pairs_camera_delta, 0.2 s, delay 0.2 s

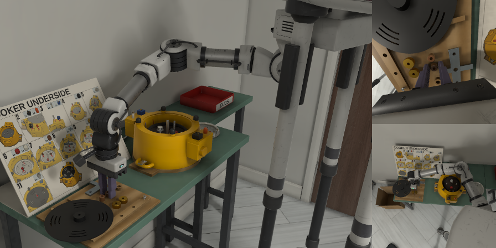R -228 198 1167, -5 92 40, -83 -26 49, 23. Base. Camera 1447, 4 -91 -41

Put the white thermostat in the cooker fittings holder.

position x=+9 y=-68 z=-17 rotation rx=+0.1 ry=-3.5 rz=-1.4 grip=+3 | base forward=+0 left=+0 turn_left=+0.0
